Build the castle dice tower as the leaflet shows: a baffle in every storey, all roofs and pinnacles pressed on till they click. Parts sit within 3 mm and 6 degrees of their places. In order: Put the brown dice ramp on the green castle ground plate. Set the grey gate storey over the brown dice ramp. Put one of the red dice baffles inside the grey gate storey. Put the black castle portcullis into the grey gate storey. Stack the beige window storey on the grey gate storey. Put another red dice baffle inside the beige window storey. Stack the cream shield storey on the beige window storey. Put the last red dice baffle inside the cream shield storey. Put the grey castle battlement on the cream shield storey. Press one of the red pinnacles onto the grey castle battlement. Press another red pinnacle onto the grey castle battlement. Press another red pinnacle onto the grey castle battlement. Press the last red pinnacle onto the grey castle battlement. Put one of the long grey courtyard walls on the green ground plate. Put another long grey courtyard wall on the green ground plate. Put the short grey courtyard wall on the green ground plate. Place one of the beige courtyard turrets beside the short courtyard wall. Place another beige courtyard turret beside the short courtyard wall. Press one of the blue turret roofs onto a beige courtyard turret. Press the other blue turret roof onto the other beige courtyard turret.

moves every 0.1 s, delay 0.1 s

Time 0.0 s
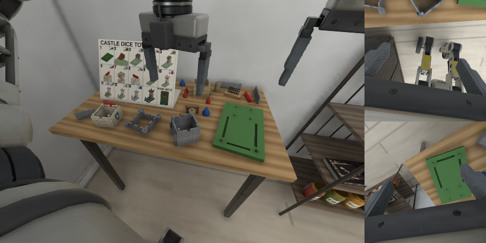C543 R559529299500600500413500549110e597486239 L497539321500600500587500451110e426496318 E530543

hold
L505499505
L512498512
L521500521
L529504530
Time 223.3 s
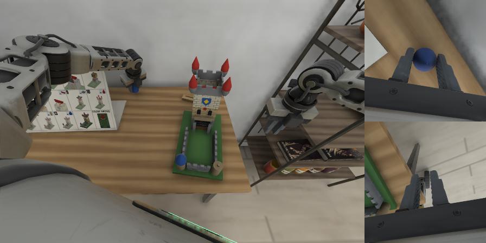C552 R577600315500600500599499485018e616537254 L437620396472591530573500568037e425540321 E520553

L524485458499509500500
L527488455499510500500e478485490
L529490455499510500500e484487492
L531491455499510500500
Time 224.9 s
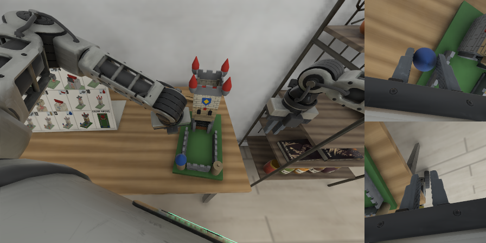C552 R577600314501600500599499485018e616537254 L493605322495591540599500514037e429530324 E520553

L540497462500511500500e553505505
L541497462500511500500
L542498464500510500500
L542499465499510500500
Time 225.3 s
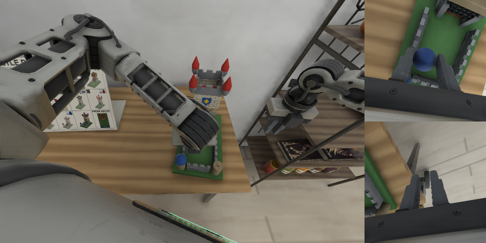C552 R577600314501600500599499485018e616537254 L511603306501591541600500498037e452532326 E520553

L542500466499510500500e551507488
L538502471500507499500e544506487
L529506478500503499500e534507487
L518507487
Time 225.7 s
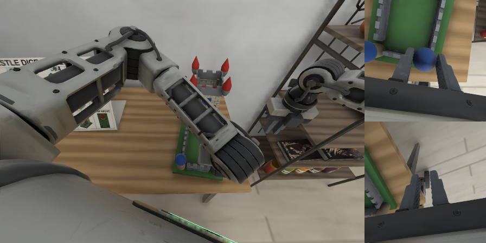C552 R577600315500600500599499485018e615537255 L527604292505591540599500486037e474536322 E520553

L507504495
hold
L500500500
hold
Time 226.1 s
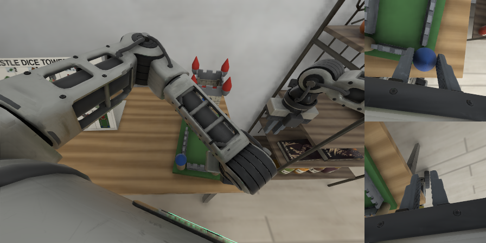C552 R577600315501600500599499485018e616537254 L531605290506591540599500486037e480538319 E520553

hold
hold
L499501500501501500500
L499503500
L499505500
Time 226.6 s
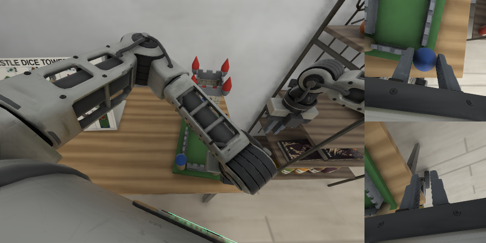C552 R577600314500600500599499485018e616537254 L531606290506591541599500485037e480538319 E520553

L500506500
L500507500
L500508500
L500505500
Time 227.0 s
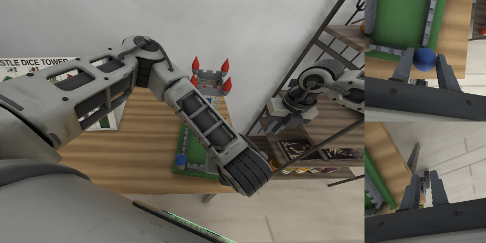C552 R577600314500600500599499485018e616537254 L530608290506591541599500485037e480539319 E520553

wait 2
L500504501
L500507501
L500509502
L500511502
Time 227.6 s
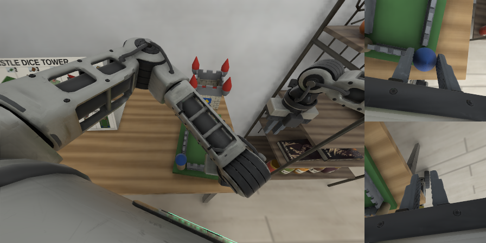C552 R577600315501600500599499485018e616537255 L531609290506591541599500485037e480540319 E520553

hold
hold
L499504501
L499499500
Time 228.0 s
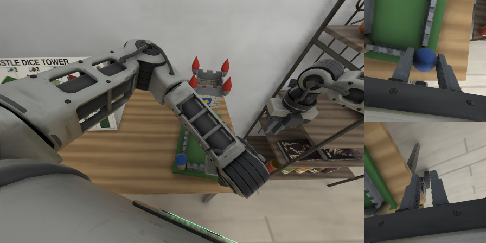C552 R577600315501600500599499485018e616537255 L531610290507591542599500485037e480541319 E520553

L499496500
L500493500
hold
hold
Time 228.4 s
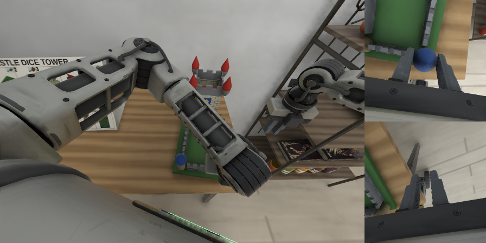C552 R577600315500600500599499485018e616537255 L530608290506591541599500485037e480540319 E520553

hold
L500503500
L500506500500500501513
L500505500
hold
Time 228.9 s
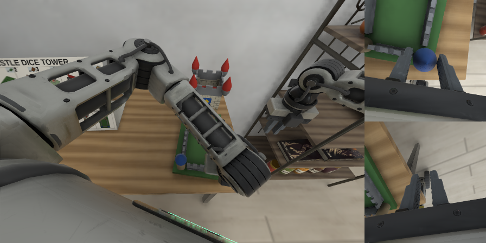C552 R577600315500600500599499485018e616537254 L530609290506591541599500485050e480541319 E520553

hold
L500498499
L500487500
L498476502e497484504
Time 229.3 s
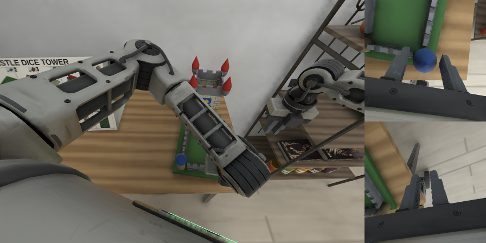C552 R577600314500600500599499485018e616537254 L530610290505591541599501485050e480541319 E520553

L488470512e483479510
L477470523e466478515
L467478531e454479515
L460487532e445482513
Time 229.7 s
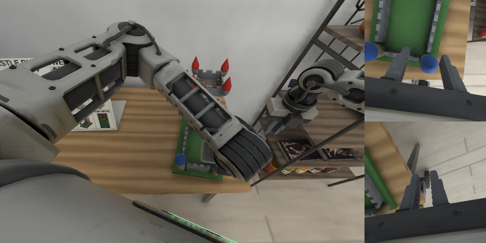C552 R577600315500600500599500485018e615537254 L525598295506591541599501485050e472533323 E520553

L454493530498500500500
L452496526495500501500
L450499521490499502500
L448501517486499503500e424493485
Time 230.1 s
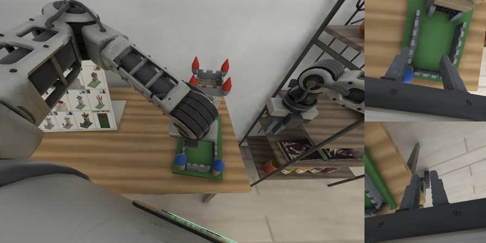C552 R577600314500600500599500485018e616537254 L506594308506593537599500485050e445527326 E520553

L446503513485500502500e424494476
L445504508484500502500
L445506503484500503500
L449509501486500503500
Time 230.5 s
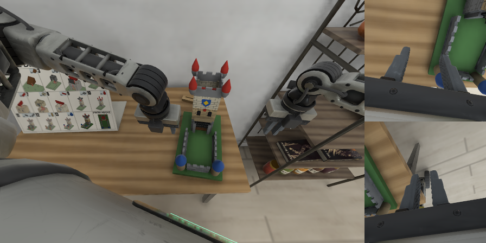C552 R577601315500600500599500485018e615538254 L483596314503599516599500485050e412527317 E520553

L459511499490500502500
L471512497494500501500
L485508498
hold
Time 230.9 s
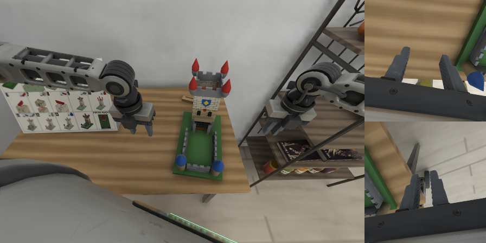C552 R577601314500600500599500485018e616538255 L465601313501600500599499485050e396529304 E520553

hold
hold
hold
hold
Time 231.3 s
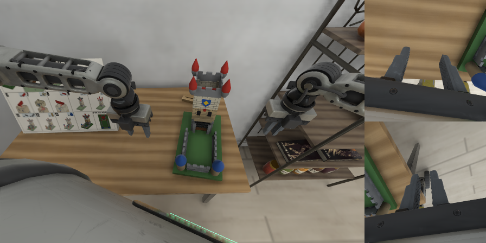C552 R577601314500600500599500485018e615538254 L464601313500600500599500485050e395529303 E520553

hold
hold
hold
hold
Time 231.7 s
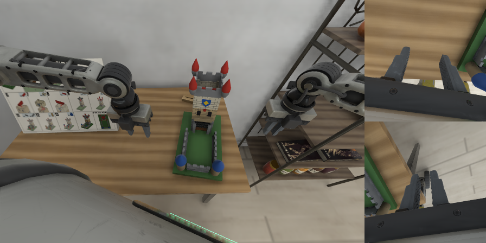C552 R577601315500600500599499485018e615538254 L464601313500600500599500485050e395529303 E520553

hold
hold
hold
hold
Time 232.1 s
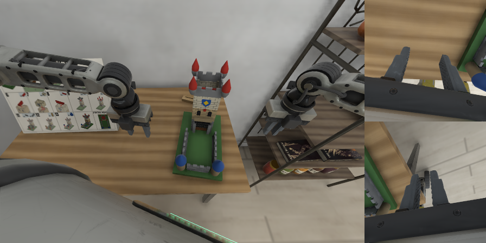C552 R577601315500600500599499485018e615538254 L464601313500600500599500485050e395529303 E520553

done
